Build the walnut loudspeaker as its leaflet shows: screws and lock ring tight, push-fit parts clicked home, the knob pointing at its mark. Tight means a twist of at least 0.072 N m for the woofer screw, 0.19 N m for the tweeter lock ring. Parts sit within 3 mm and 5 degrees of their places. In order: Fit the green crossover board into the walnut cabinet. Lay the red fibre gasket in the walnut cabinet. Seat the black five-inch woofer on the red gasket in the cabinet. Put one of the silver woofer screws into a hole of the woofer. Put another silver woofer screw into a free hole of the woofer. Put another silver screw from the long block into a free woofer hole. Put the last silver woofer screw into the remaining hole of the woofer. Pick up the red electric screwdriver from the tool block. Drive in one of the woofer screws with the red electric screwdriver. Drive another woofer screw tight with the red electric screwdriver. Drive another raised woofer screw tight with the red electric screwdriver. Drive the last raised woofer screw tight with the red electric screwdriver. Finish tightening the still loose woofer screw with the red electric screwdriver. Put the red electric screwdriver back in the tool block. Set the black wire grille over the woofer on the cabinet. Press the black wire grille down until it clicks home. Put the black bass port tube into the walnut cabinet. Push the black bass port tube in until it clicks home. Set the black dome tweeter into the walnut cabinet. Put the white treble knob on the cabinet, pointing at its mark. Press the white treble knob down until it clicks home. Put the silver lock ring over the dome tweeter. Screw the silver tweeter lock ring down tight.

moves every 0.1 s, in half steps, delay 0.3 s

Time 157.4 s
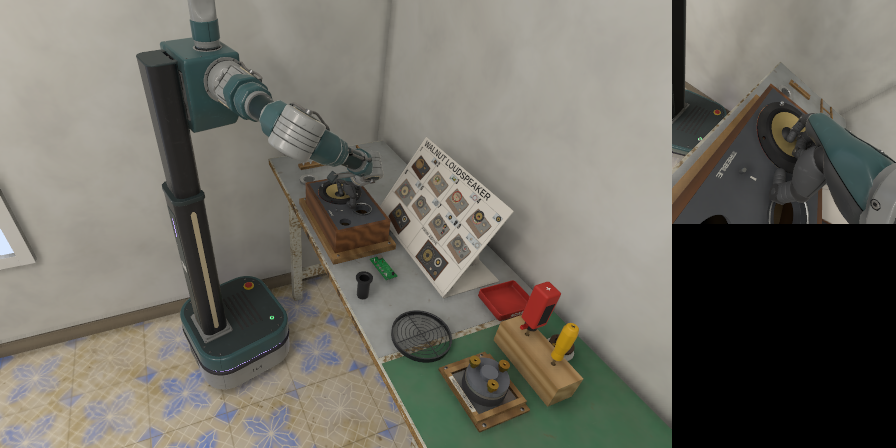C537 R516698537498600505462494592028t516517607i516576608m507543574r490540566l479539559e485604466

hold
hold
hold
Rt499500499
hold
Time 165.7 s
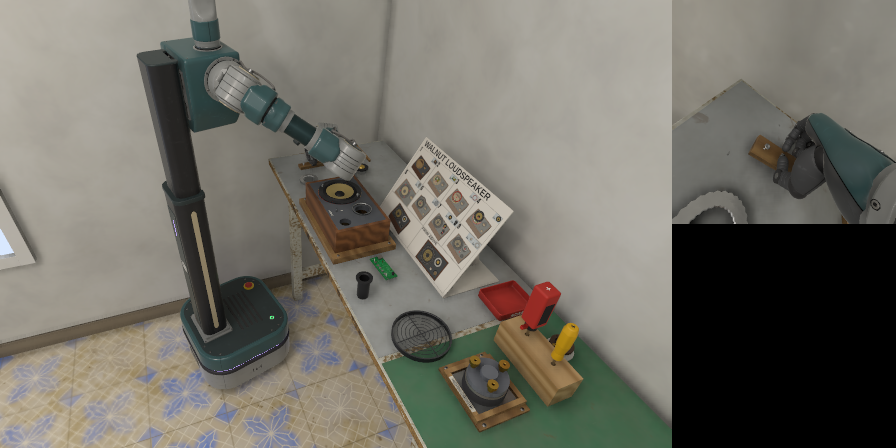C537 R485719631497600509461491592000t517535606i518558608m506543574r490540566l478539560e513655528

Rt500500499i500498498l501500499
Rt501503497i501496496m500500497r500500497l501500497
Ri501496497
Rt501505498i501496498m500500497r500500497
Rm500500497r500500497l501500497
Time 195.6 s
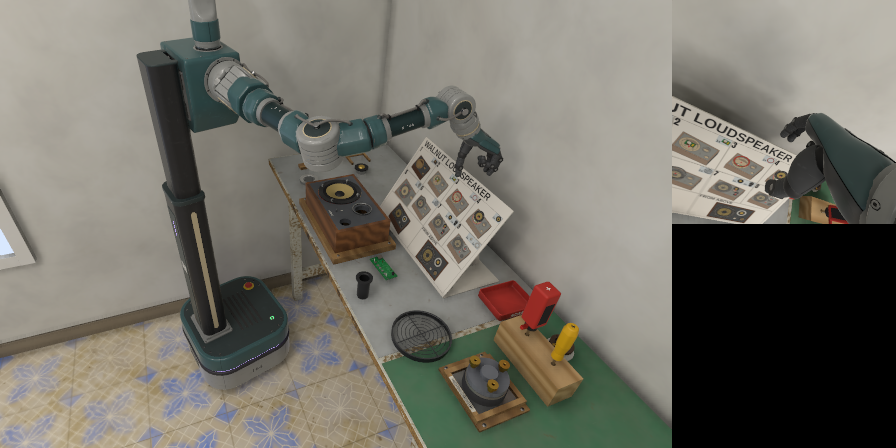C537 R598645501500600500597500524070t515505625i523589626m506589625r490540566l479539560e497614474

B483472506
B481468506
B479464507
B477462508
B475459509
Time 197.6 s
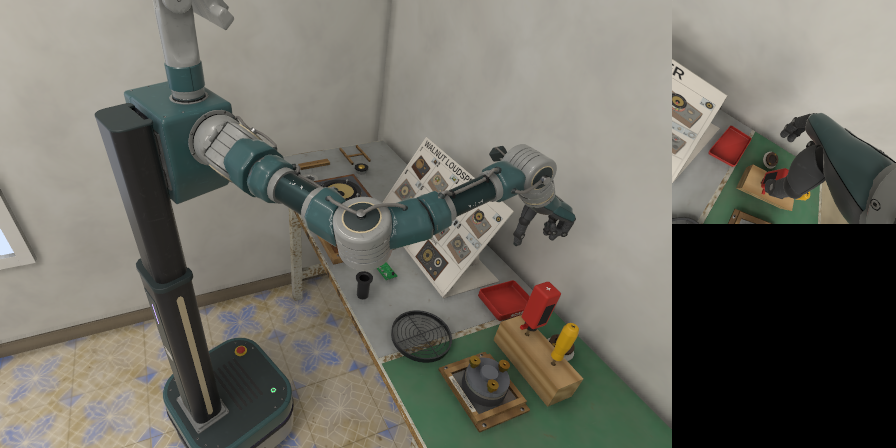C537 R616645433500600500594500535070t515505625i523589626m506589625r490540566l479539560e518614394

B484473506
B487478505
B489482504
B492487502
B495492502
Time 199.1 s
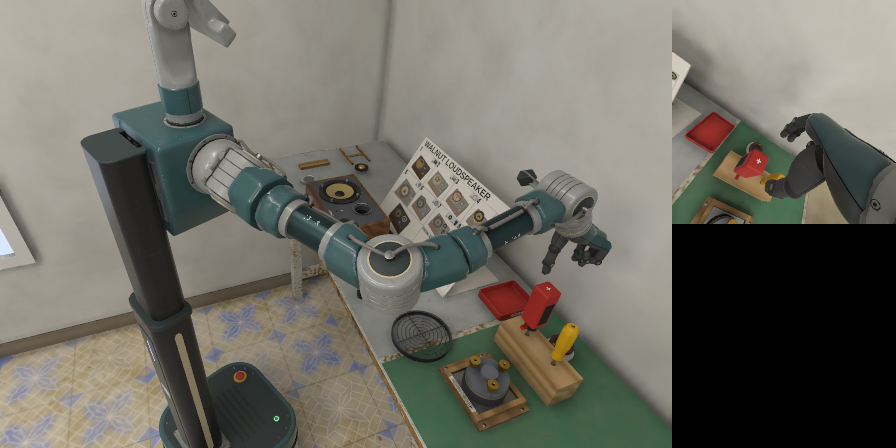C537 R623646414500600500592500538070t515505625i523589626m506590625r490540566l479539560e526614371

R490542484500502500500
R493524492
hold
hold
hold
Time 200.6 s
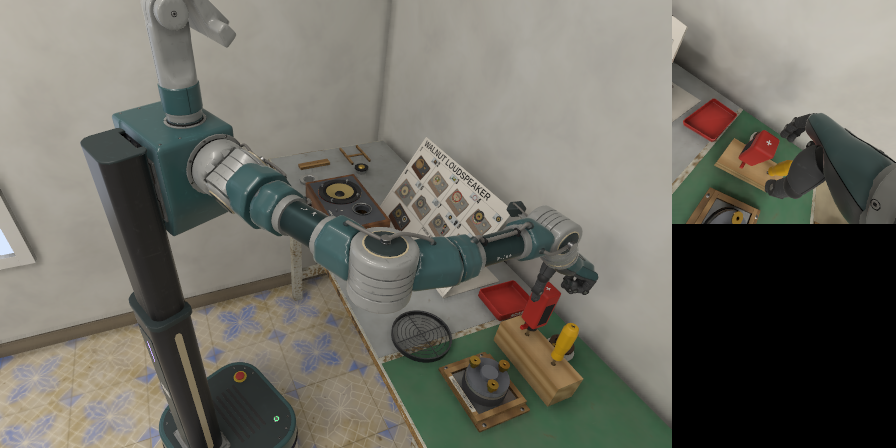C537 R620660410500600500593500537070t515505625i523589626m506590625r490540566l479539560e522607367

R506514530
R509526537
R508530529
R502534518
R498536507
R496540499
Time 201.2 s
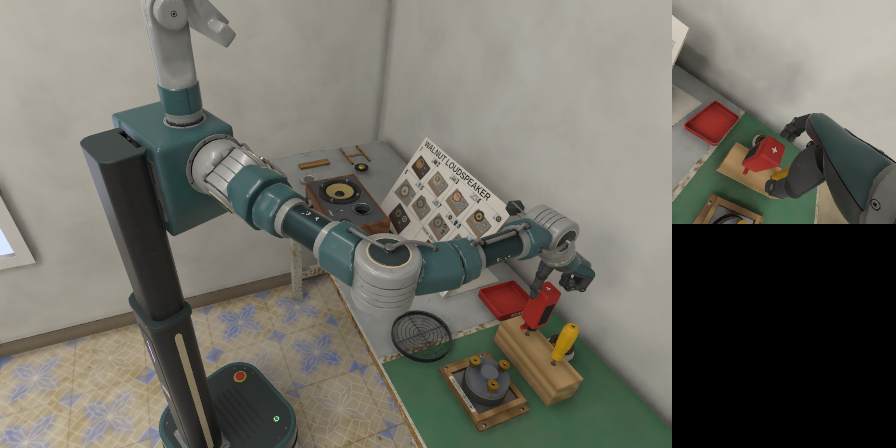C537 R622663414500600500593500537070t515505625i523589626m506590625r490540566l479539560e525612370

R496540499
R496524499
hold
hold
R496498499
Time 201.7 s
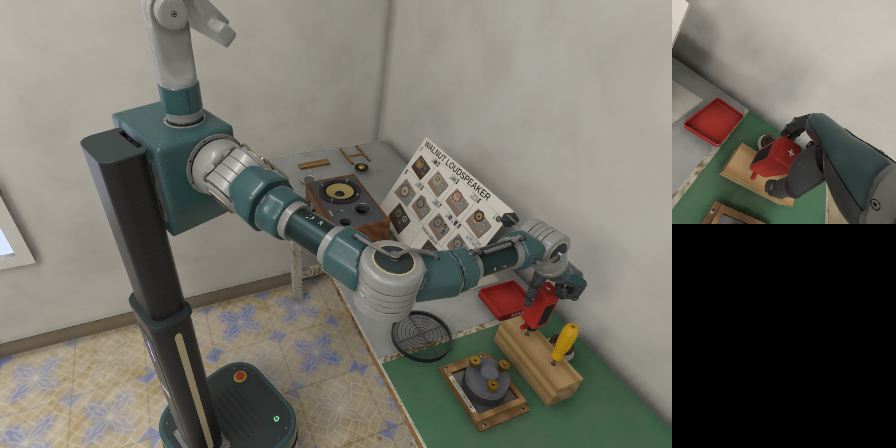C537 R623673416500600500593500537070t515505625i523589626m506590625r490540566l479539560e526617371

hold
hold
Rt500502500i500499500m500497500
Rt500504500i500497500m500495500
Rm500495500
Rt500504500i501496500m500495500
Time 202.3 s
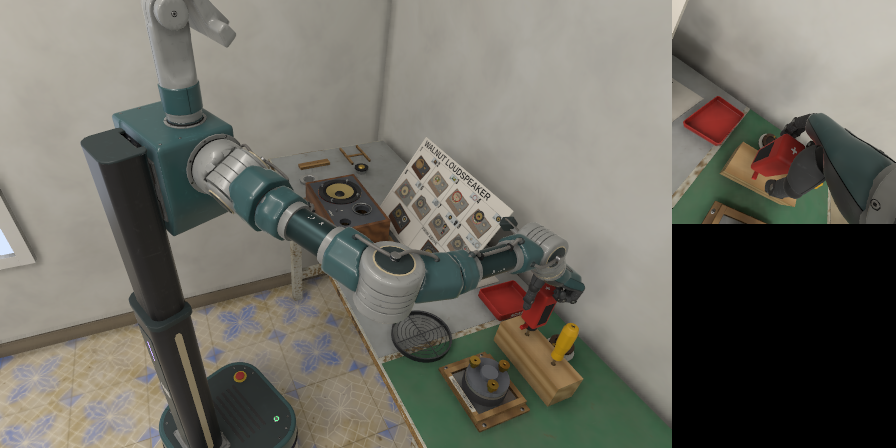C537 R623674416500600500593500537070t515505625i523589626m506589625r490540566l479539560e526617371

Rt500504500i501496500m500495500
Rt500504500i500496500m500495500
Rt500504500i500496500m500495500
Rt500504500i500495500m500495500
Rt500504500m500495500
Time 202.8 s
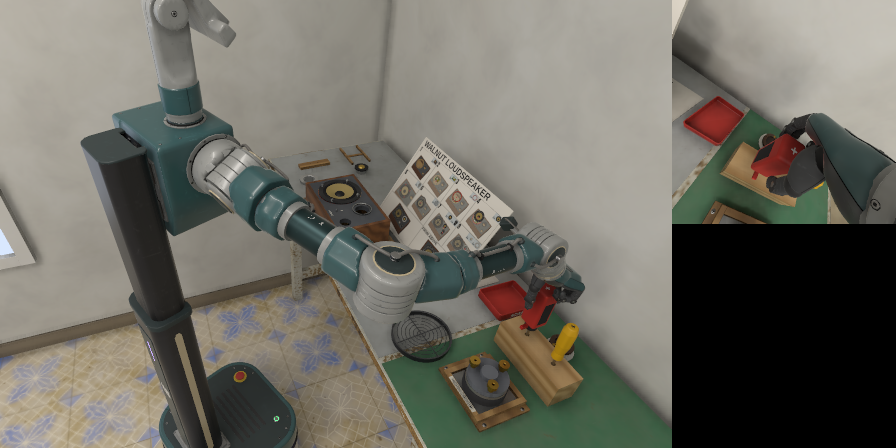C537 R623674416500600500593500537058t515510625i524584626m506582625r490540566l479539560e526617371

Rt500504500i500495500m500495500
Rt500504500i500495500m500495500
Rt500504500i500494500m500495500
Rt500504500i500494500m500500499
Rt500501500i500494500m500502500
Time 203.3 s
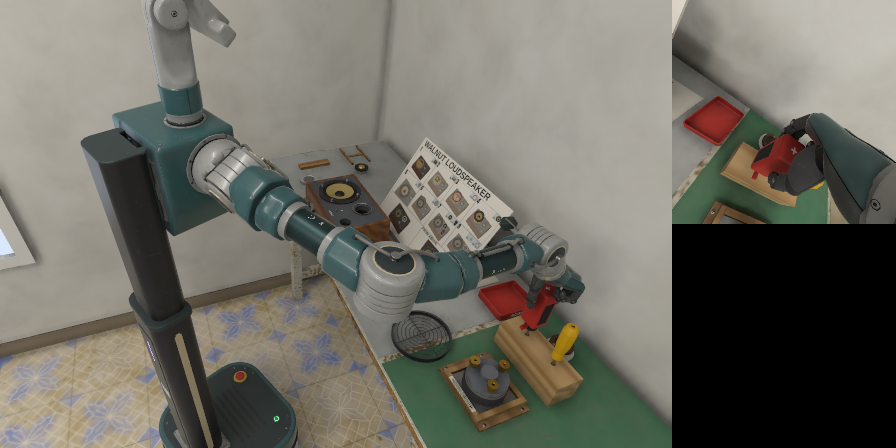C537 R623674416500600500593500537045t515516625i524577626m506575625r490540566l479539560e526617371

Ri500498500m500499500
Rt501512498i499494499m500493499r500500498l500500498
Rt502524495i498489497m500487497r500500497
Rt502531491i498484496m500485495l501500497
Rr500500497l501501497
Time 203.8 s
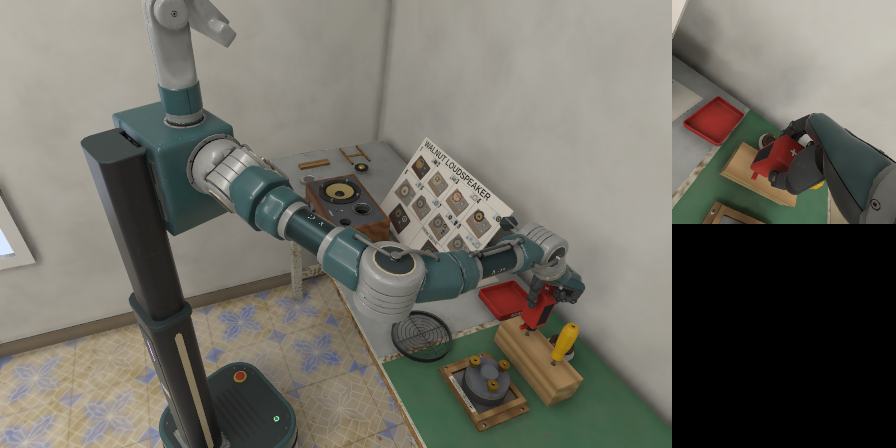C537 R623674416500600500593500537040t515517625i524572626m506573625r490540566l479539560e526617371

Rt503531491i498483496m499484495r500500497
Rl501500498
Rr500500497l500500498
hold
Rr500500497l500500498
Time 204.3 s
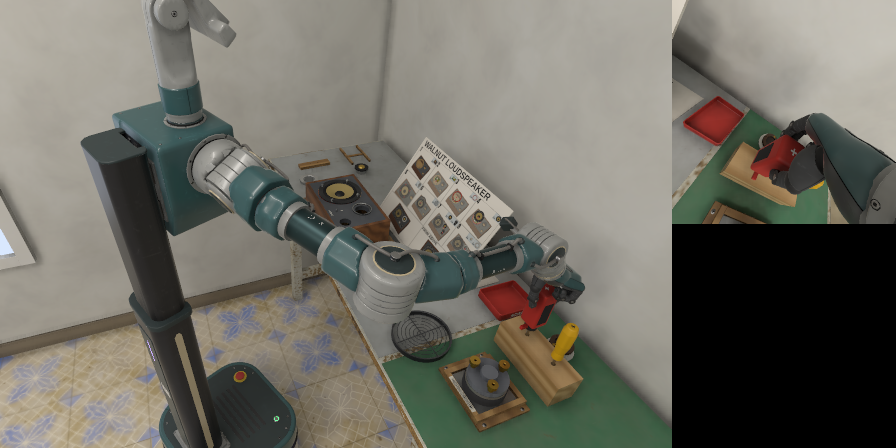C537 R623674416500600500593500537036t515520624i524571626m507571625r490540562l479540556e526617371

R496486501
R496468501r500501498l500501498
R496446501
R496430499
R494426502t502531490i499484495r499501499l500501499
R493428505
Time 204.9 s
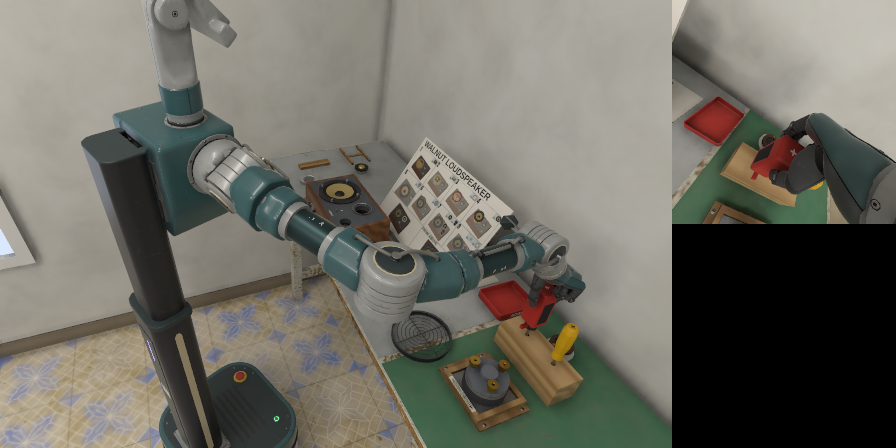C537 R623672416500600500593500537036t515520625i523571626m506571626r491540558l479540553e526617371

R486432515
R471434532502498499500r500501499
R457434551500496500500
R444434564500496500500
R438440575500496500500
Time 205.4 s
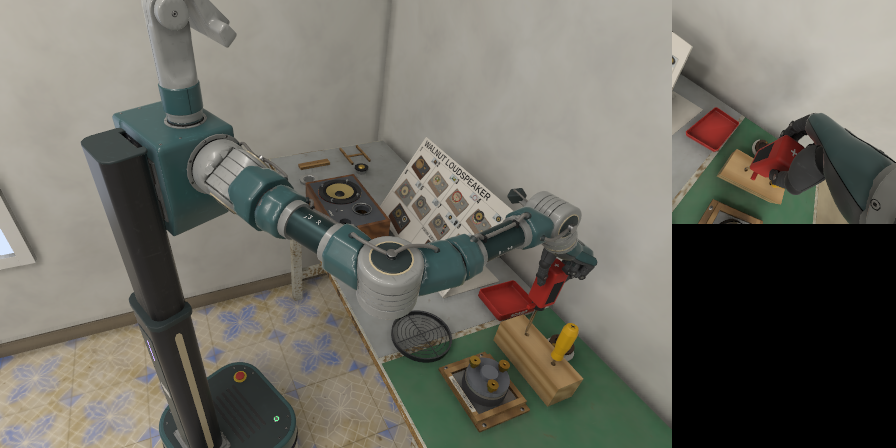C537 R622656417500600500593500537036t515520624i524571626m506571626r490542557l478542551e526614371

R433454581500496500500
R429470587
R428482589501496502500
R426490590501496502500
R426494590500496500500
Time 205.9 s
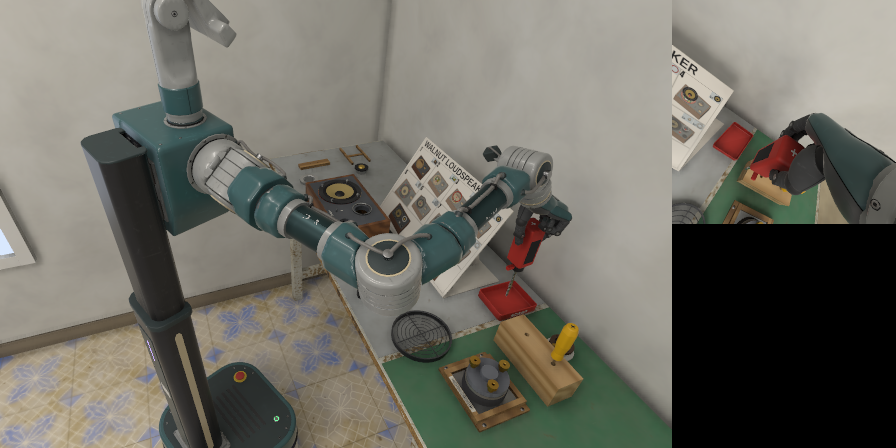C537 R609641434500600500592500540036t515520624i524571625m506571626r490542556l478542551e526613371

R426496590500496500500
R426498590
R428496589501496502500e528534554
R428496589500496500500
R426496590500496500500
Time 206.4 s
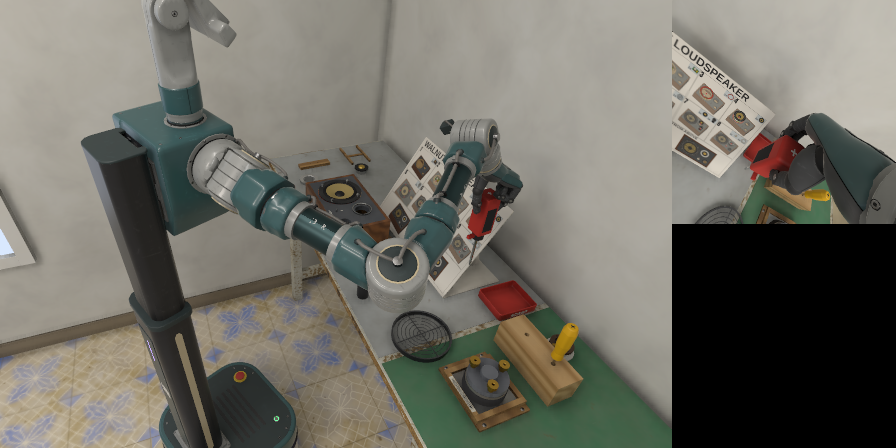C537 R592639456500600500591500542036t515520624i524571625m506571626r490542556l478542551e531621379

R424498591500496500500
R426496590500496500500
R428496589500496500500
R428496589500496500500
R426496590501496502500e515508590
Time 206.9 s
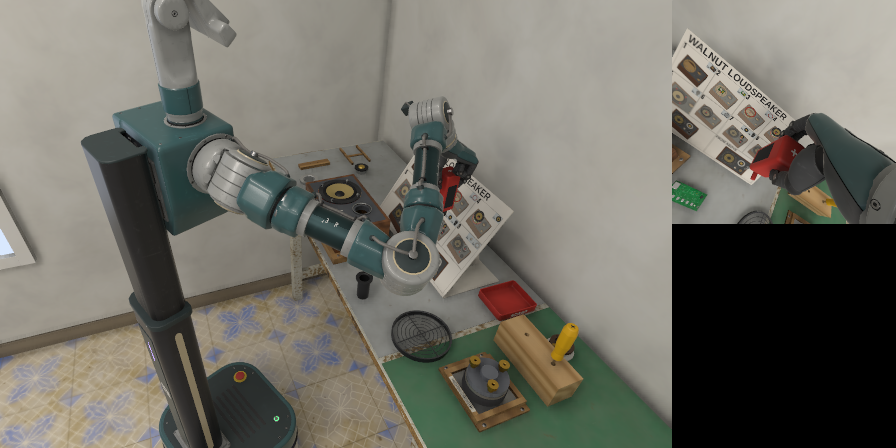C537 R574640479500600500589500545036t515520624i524571625m506571626r490542556l478542551e538630396

R426496590500496500500e514488582
R425496588500496500500e514470576
R425496588500496500500e511460579
R425496588500496500500e507454580
R428496589e503454580
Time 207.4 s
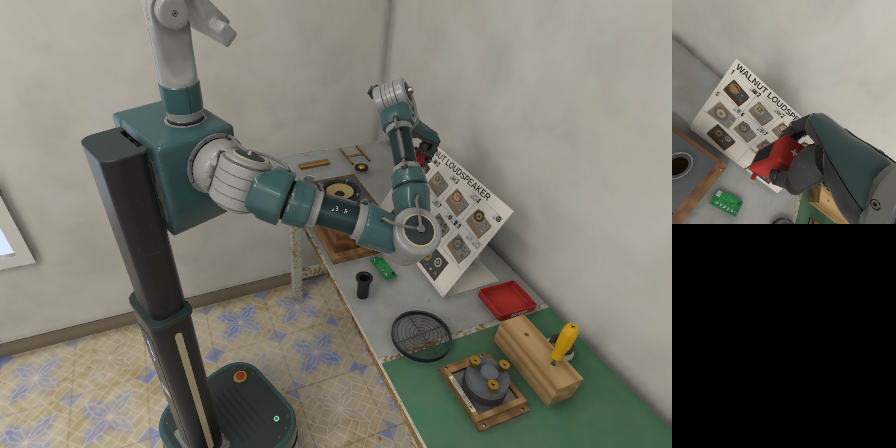C537 R556639502500600500588500548036t515520624i524571625m506571626r490542556l478542551e543633419

R428496589502496499500e496454584
R428496585e491454582
R434496577500496500500e486460575
R444496564e484472567
R455498552501498502500e483490555
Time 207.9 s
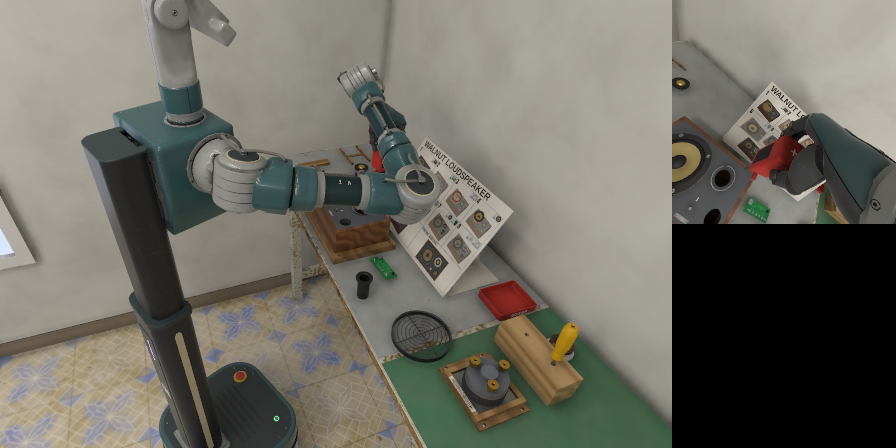C537 R539640525500600500586500550036t515520624i524571625m506571626r490542556l478542551e545622440

R470498534e487500536
R485494516502498499500e493498517
R492498503e499500503
Re501500497
hold
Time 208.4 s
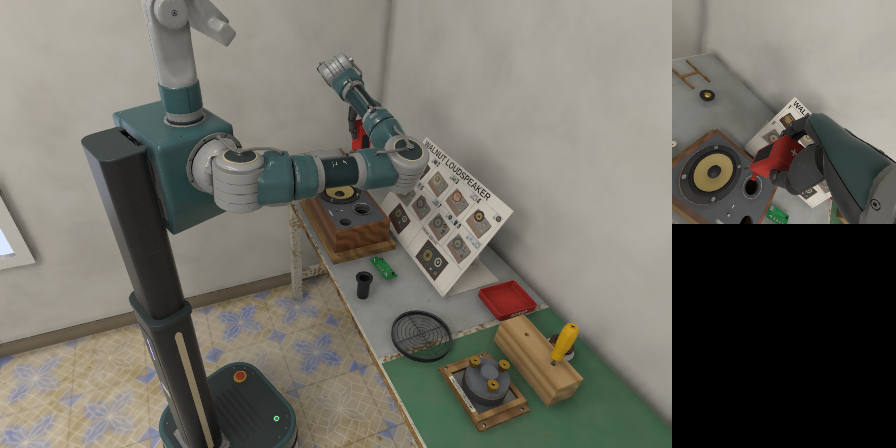C537 R526639540499600500585501552036t515520624i524571625m506571626r490542556l478542551e541616457

Rt504531491m499484494
hold
hold
hold
R502512506499500503500
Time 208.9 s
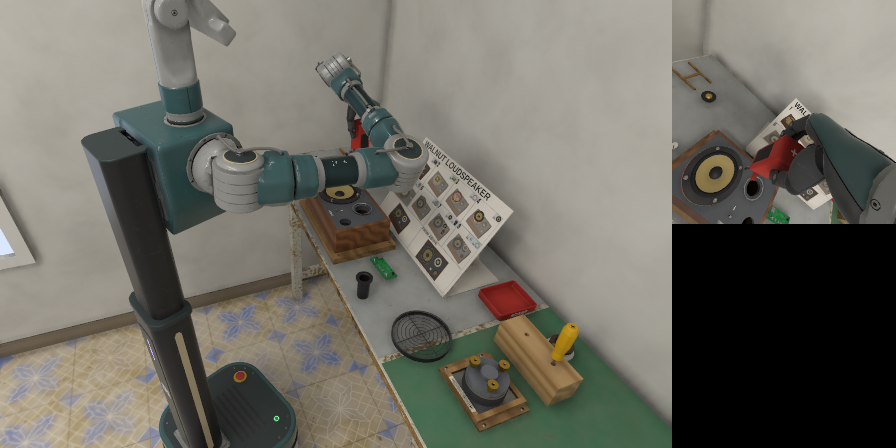C537 R526640541500600500585500553036t515520624i524571625m506571626r490542556l478542551e541616457

R507526513
R507534513497500503500
R505528509
R499518504
hold
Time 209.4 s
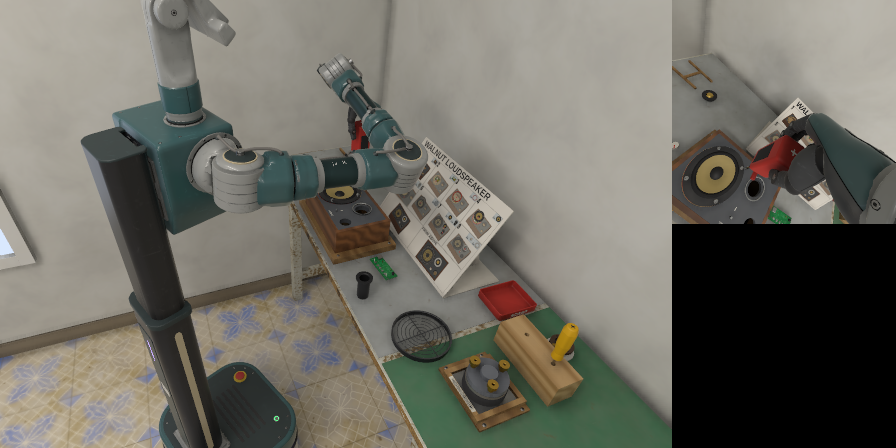C537 R527642542499600500585501553036t516520624i524571625m506570626r490542556l478542551e540617457

Rt502531491
hold
hold
hold
hold
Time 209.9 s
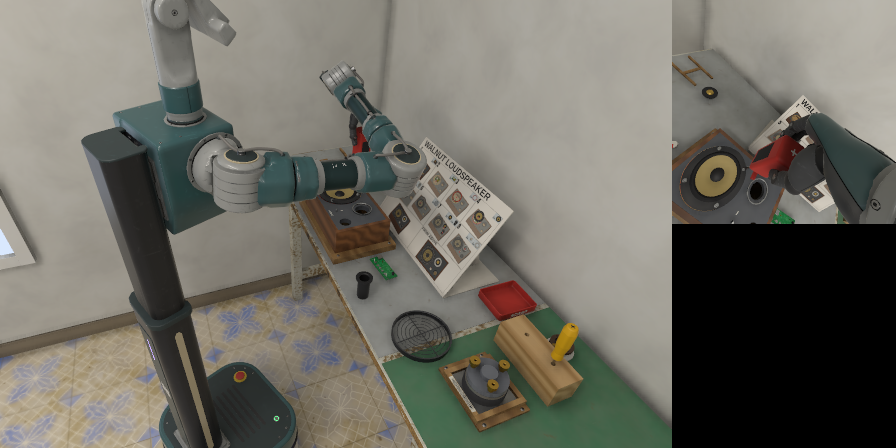C537 R528647543498600499585502553036t516520624i524571625m506570626r490542556l478542551e540619457

R497502499
R496506499
R496510499
R496510499
R496510499
R497508499t501531491
R497508499
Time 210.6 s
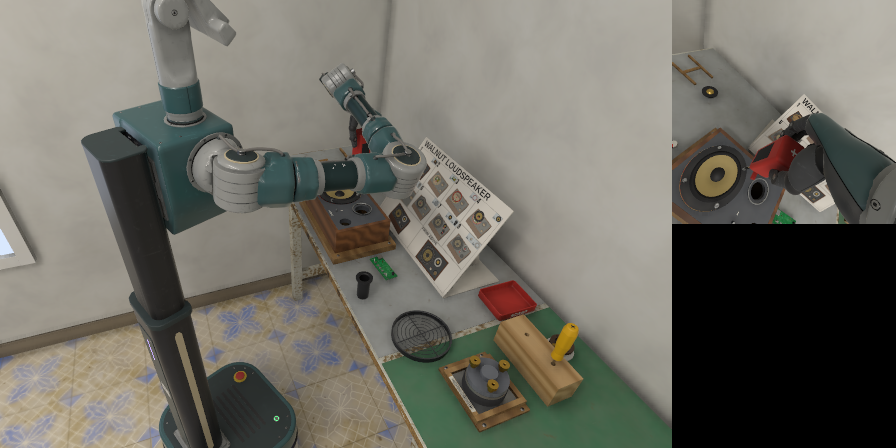C537 R528648543498600499585502553036t516520624i524571625m506570626r490542556l478542551e540620457

hold
hold
hold
hold
R496508499
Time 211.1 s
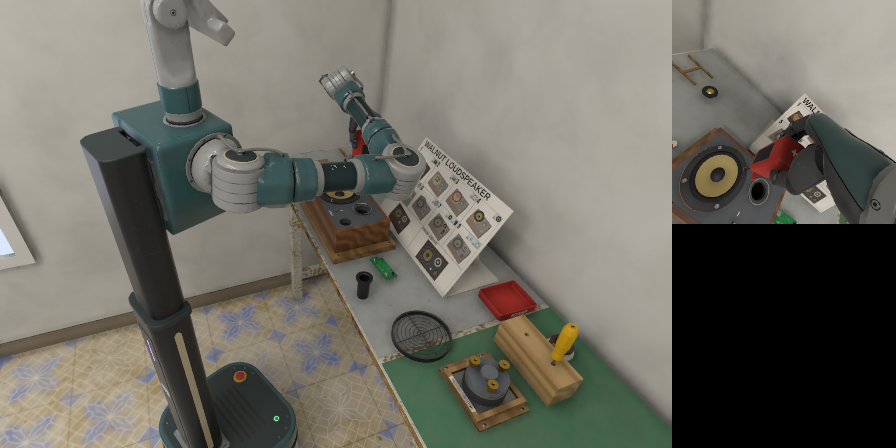C537 R528649543498600499585502553036t514519624i524570625m506571625r490542556l478542551e540621457

hold
hold
hold
hold
hold
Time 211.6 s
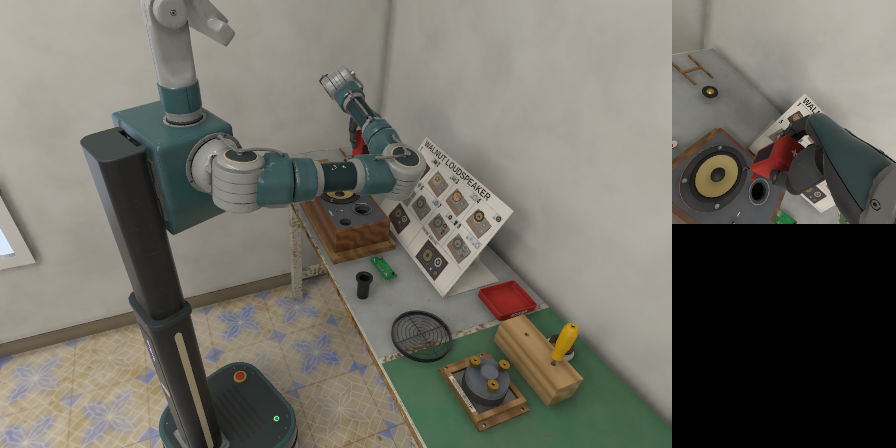C537 R528649543498600499585502553036t514519624i524570625m506571625r490542556l478542551e540621457

R496510499
hold
hold
hold
R497510499
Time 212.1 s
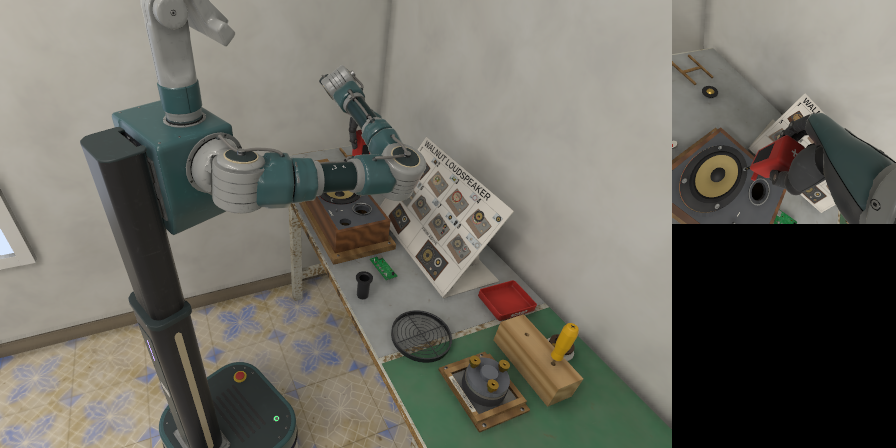C537 R528649543498600499585502553036t514519624i524570625m506571625r490542556l478542551e540621457

hold
R497510499
hold
Rt504531491i498485496
hold
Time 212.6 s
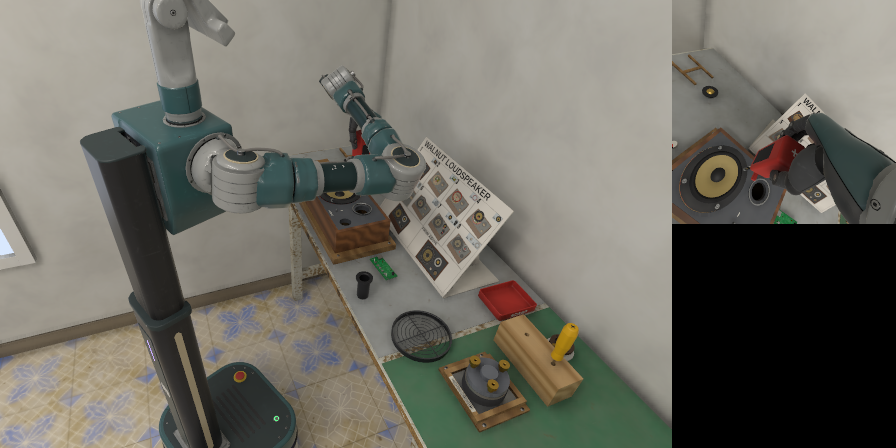C537 R528649543498600499585502553036t514519624i524570625m506571625r490542556l478542551e540621457

hold
R496510499
hold
hold
hold
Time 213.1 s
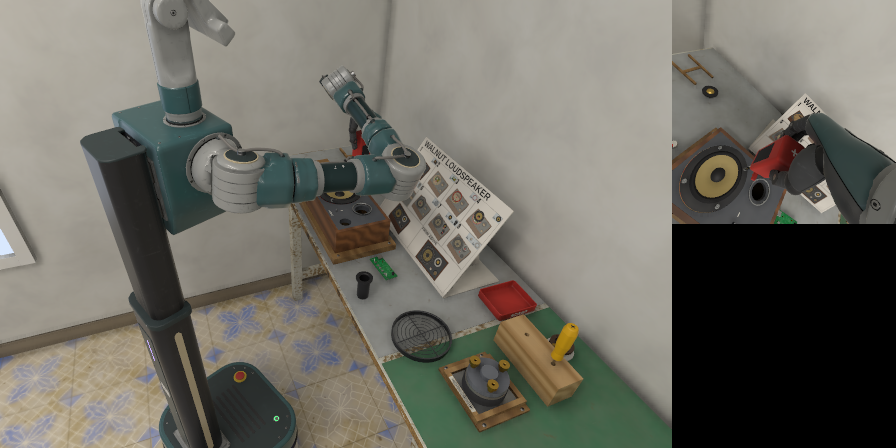C537 R528650543498600499585502553036t515519624i524570625m506570625r490542556l478542551e540621457

hold
hold
hold
hold
hold
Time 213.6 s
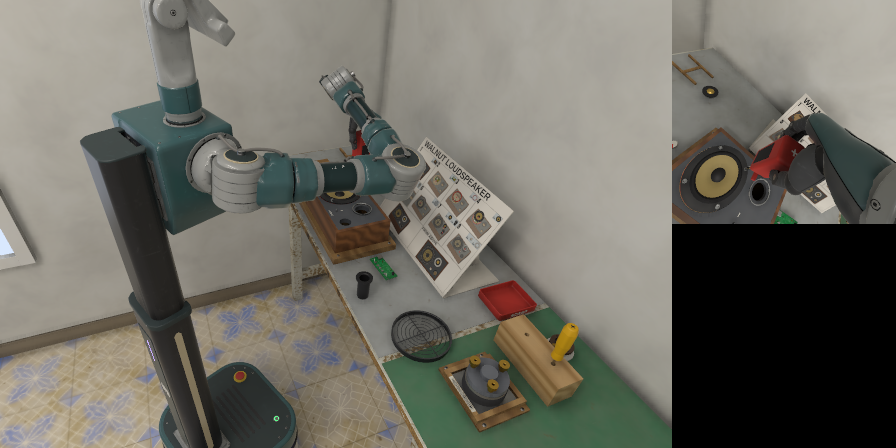C537 R528650543498600499585502553036t515519624i524570625m506570625r490542556l478542551e540621457

hold
hold
hold
hold
hold
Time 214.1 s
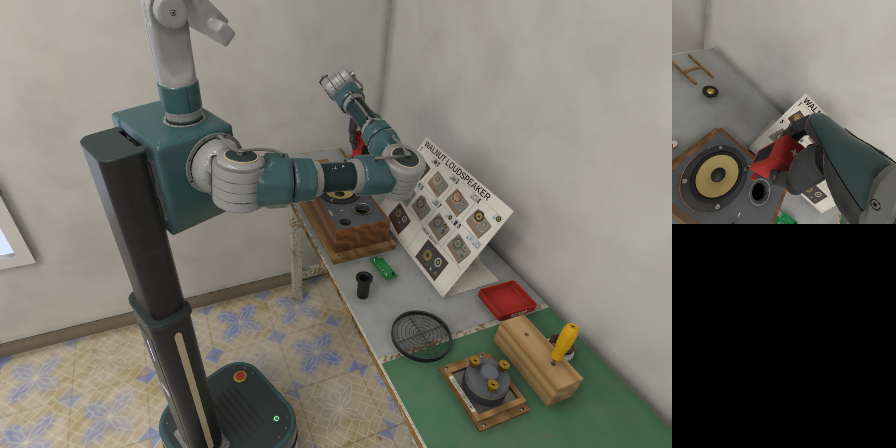C537 R528650543498600499585502553036t515519624i524570625m506570625r490542556l478542551e540621457

hold
hold
hold
hold
hold
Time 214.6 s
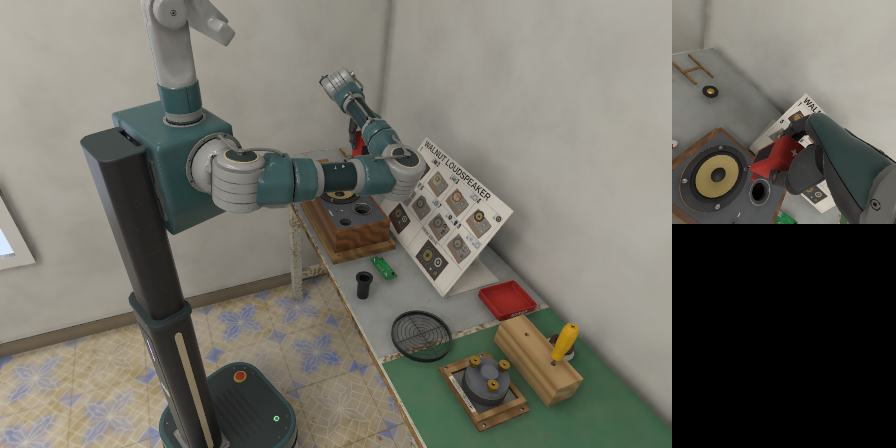C537 R528650543498600499585502553036t515519624i524570625m506570625r490542556l478542551e540622457

hold
hold
hold
R497504499
R497500497500502500500
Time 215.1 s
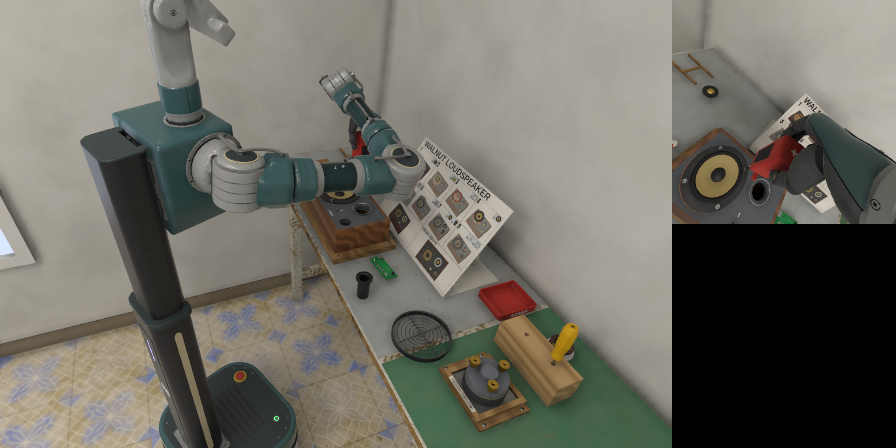C537 R528650543498600499585502553036t515519624i524570625m506570625r490542556l478542551e540622457

R494498496501506497500
R490498495502510495500
R490498497502508495500
hold
hold
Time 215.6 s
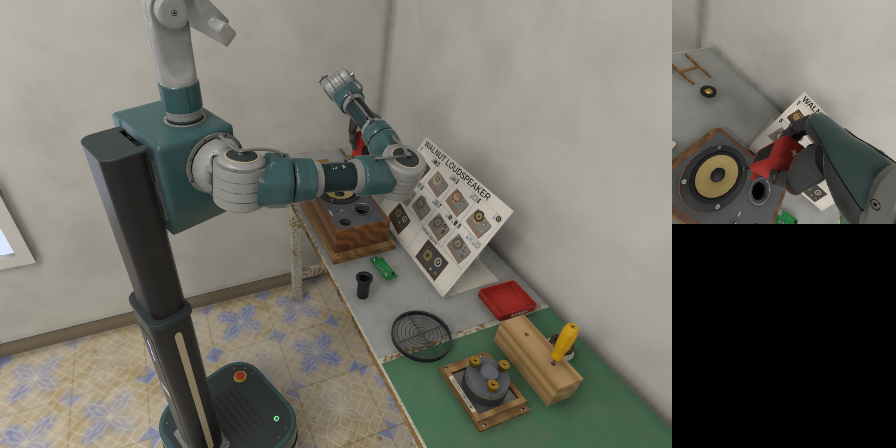C537 R528650543499600500586501551036t515519624i524570625m506570625r490542556l478542551e540622457

R496486499
R496474499
R496466501
R496468499
R496478499e499484504
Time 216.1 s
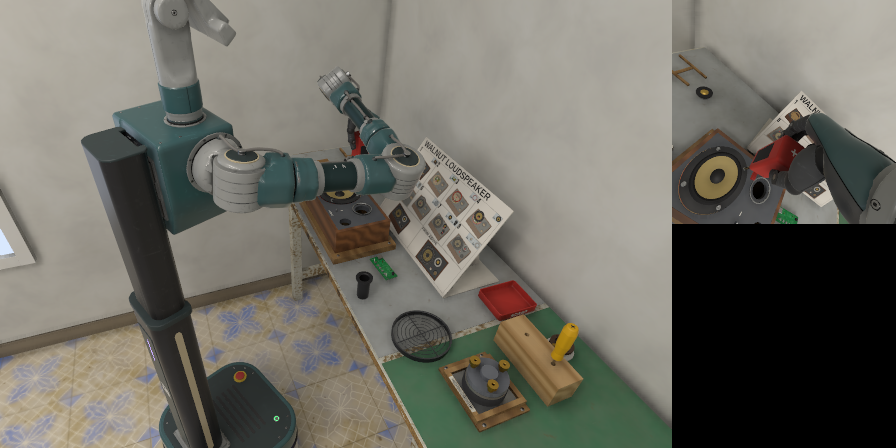C537 R527649542500600500588500548036t515519624i524571625m506570625r490542556l478542551e540621458

Re501486502
hold
Rt501531491m500484494
R498496501
hold
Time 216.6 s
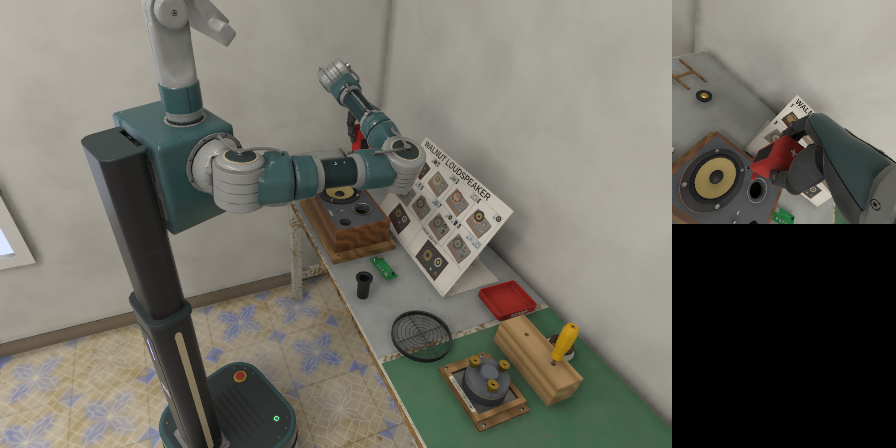C537 R527644542500600500588500548036t515519624i524571625m506570625r490542556l478542551e540618458

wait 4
R497498499
hold
hold
hold
R479496505
R462496513e490486525
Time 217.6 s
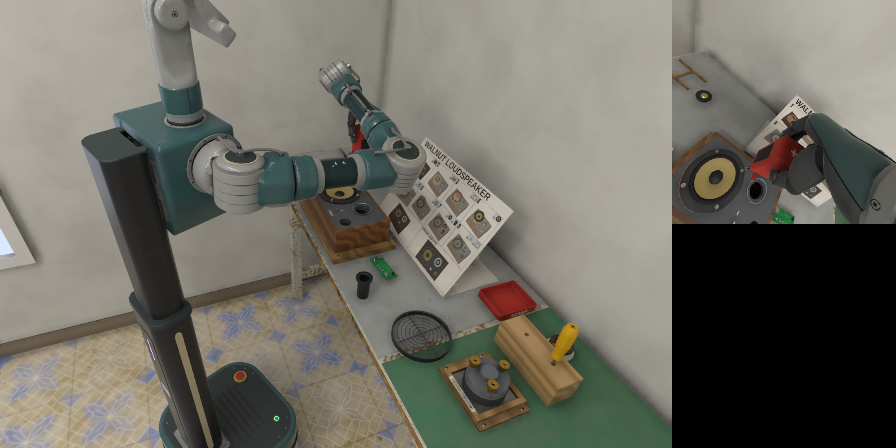C537 R527644542500600500588500548036t515519624i524570625m506570625r490542556l478542551e540618458

R446496521500498500500e489474529
R441496525498496501500e484462538
R435496525498496501500e482464540
R435492525500496500500e481468543
R434498523e476470540
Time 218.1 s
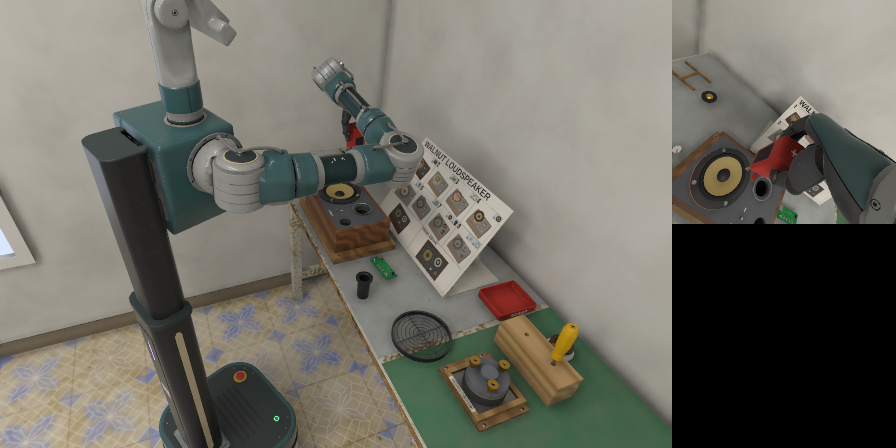C537 R521644545500600501587499549036t515519624i524570625m506570625r490542556l478542551e539615462

R437496525500496500500e475470538
R438496524e473462537
R444498522500498500500e472466535
R460506514t503531491e484482521
R477516508500498500500e490502514
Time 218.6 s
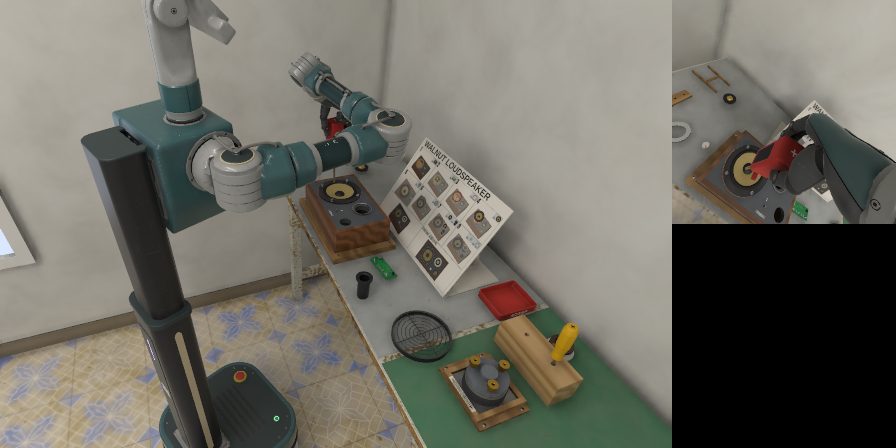C537 R506644551500600500586500551036t515519624i524570625m506570625r490542556l478542551e533607472

R490516501e499506503
Re500502500
hold
hold
hold
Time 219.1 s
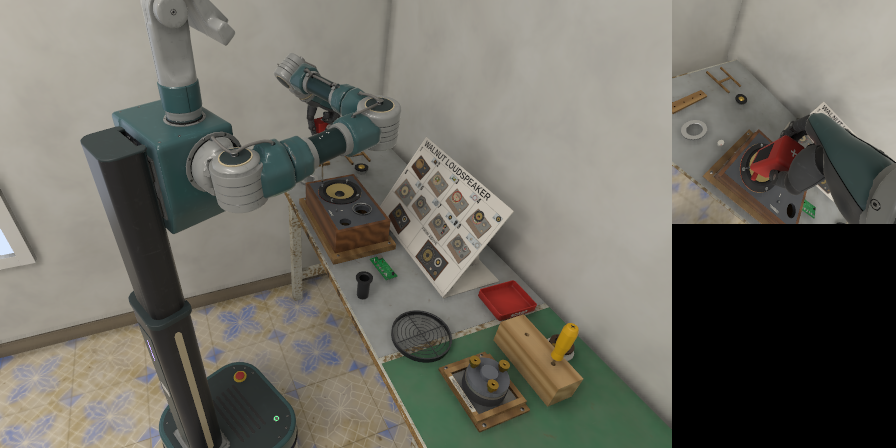C537 R498647555500600500585500553036t515519624i524570625m506570625r490542556l478542551e529603478

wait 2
R496502501
R497508503
R496512501
R496512501
R497510499
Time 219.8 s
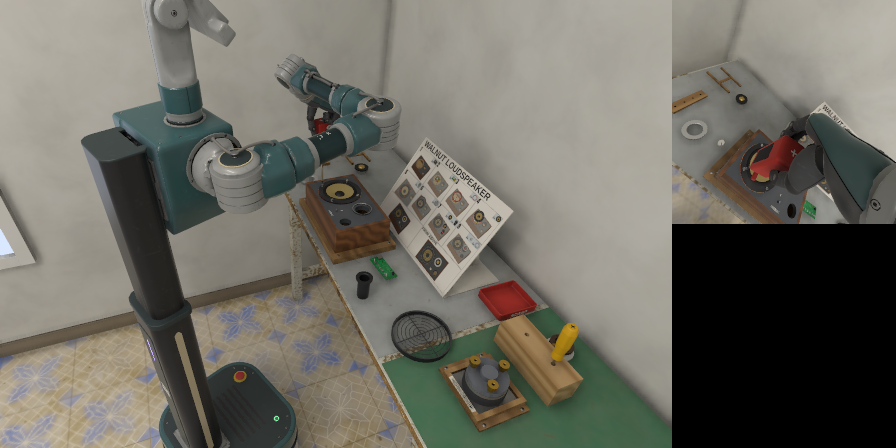C537 R498647555500600500585500553036t515519624i524570625m506570625r490542556l478542551e529603478

R497508499
R497508499
R498508501500500500500
hold
R497508499
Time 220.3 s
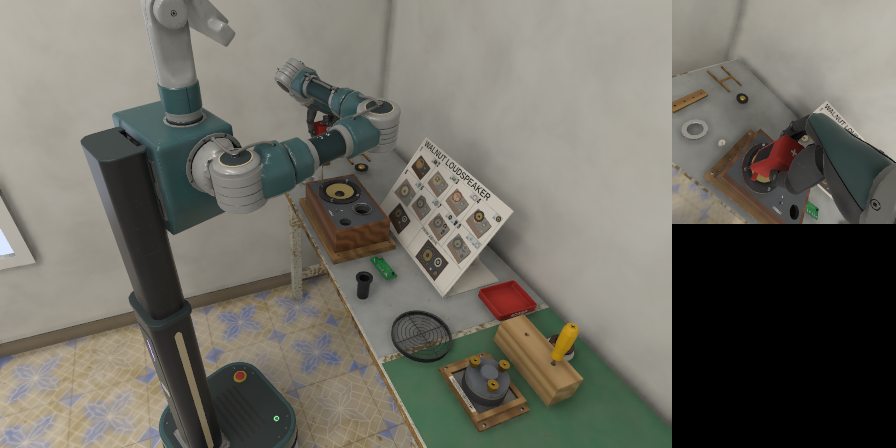C537 R497649555500600500585500553036t515519624i524570625m506570625r490542556l478542551e529605478

hold
hold
hold
hold
R496508499
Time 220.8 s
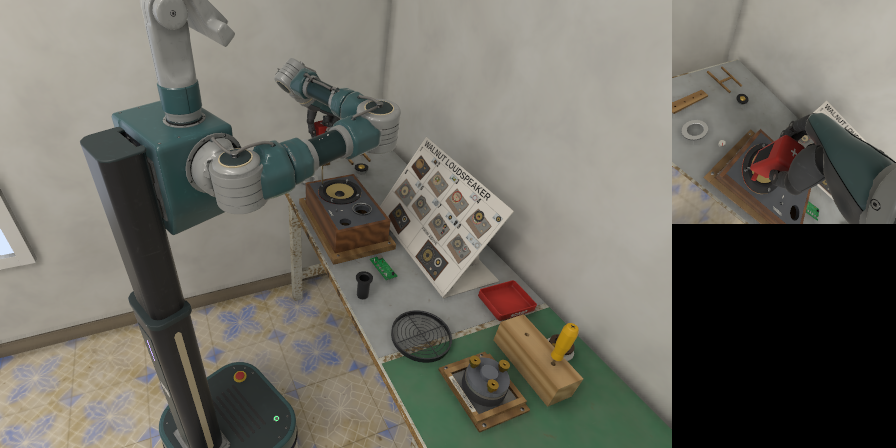C537 R498649555500600501585500553036t515519624i524570625m506570625r490542556l478542551e529605478

hold
hold
R497510499
hold
hold
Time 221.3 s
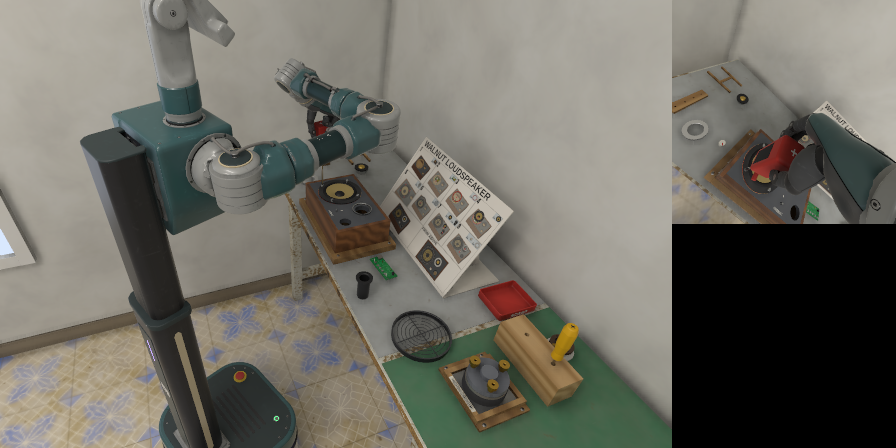C537 R497649555500600501585500553036t515519624i524570625m506570625r490542556l478542551e529605478

hold
hold
hold
hold
hold
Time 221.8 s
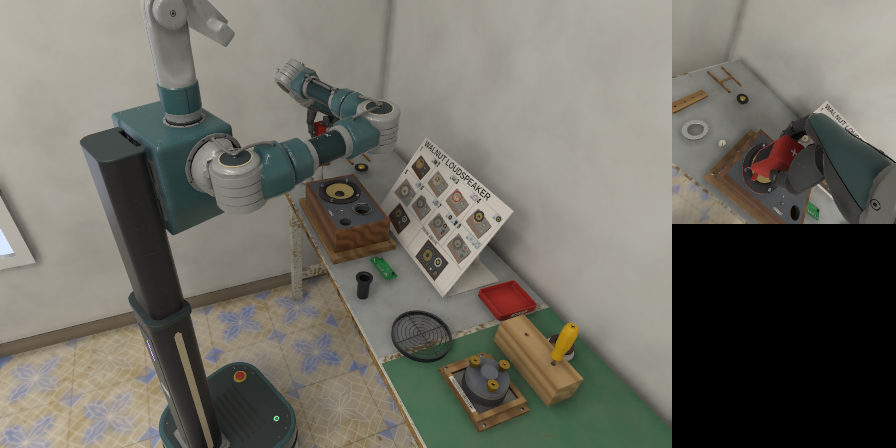C537 R498649555500600501585500553036t515519624i524570625m506570625r490542556l478542551e529605478

R497510499
hold
hold
hold
hold
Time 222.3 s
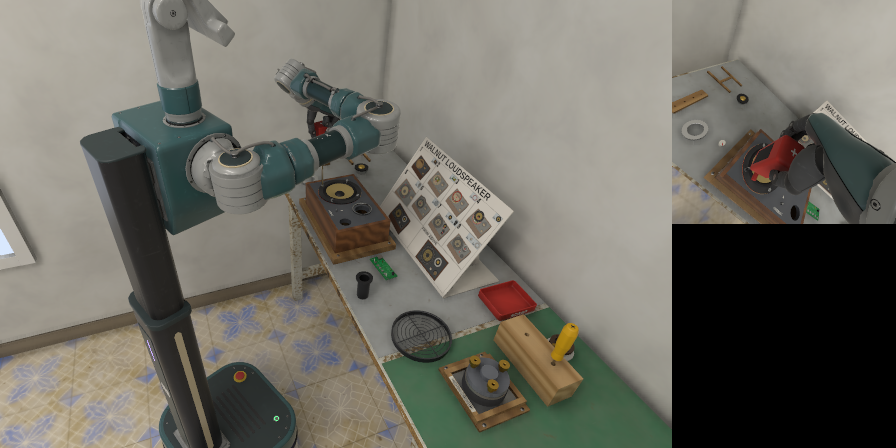C537 R498650555500600501585500553036t515519624i524570625m506570625r490542556l478542551e529605478

hold
hold
R496510499
hold
hold
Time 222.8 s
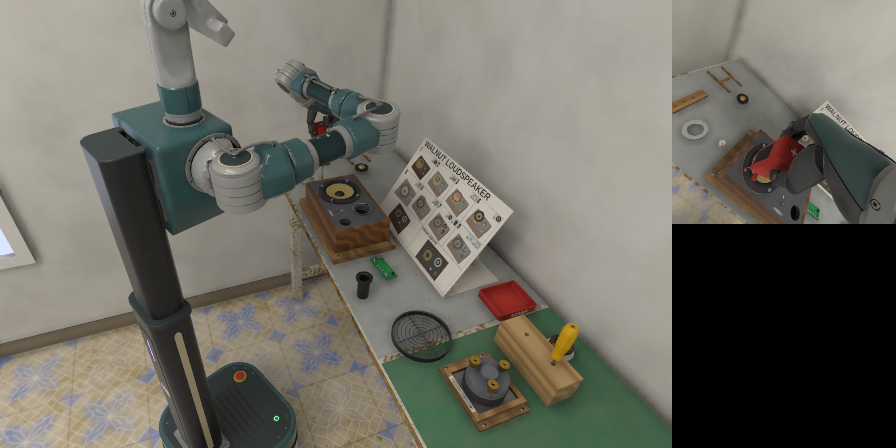C537 R498650555500600501585500553036t515519624i524570625m506570625r490542556l478542551e529605478

R497510499
hold
hold
R497510497
hold
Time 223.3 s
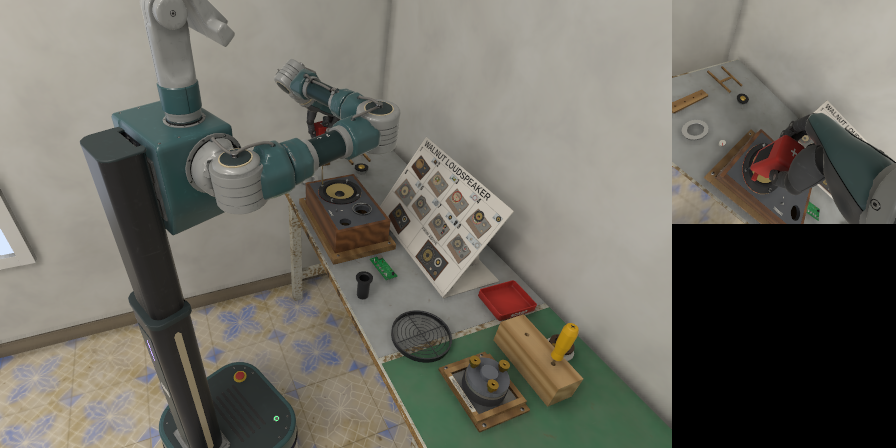C537 R497650555500600501585500553036t515519624i524570625m506570625r490542556l478542551e529605478

hold
hold
hold
hold
Rt504531490m499484493
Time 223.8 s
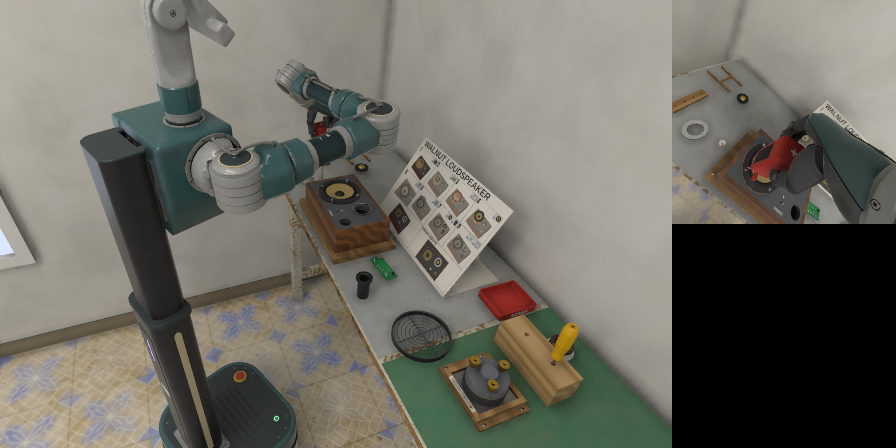C537 R498650555500600501585500553036t515519624i524570625m506570625r490542556l478542551e529605478

hold
hold
hold
hold
hold
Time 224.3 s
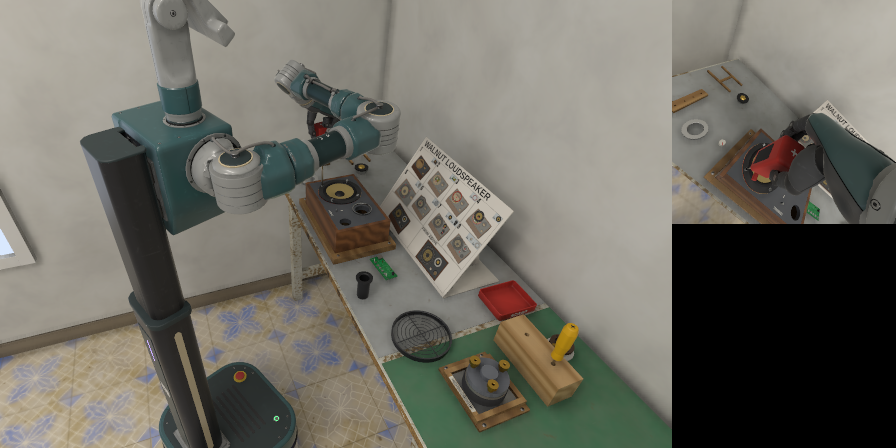C537 R498650555500600500585500553036t514519624i524570625m506570625r490542556l478542551e529605478

hold
Rt507531491i498486497
hold
Rt511531492i498487497
hold
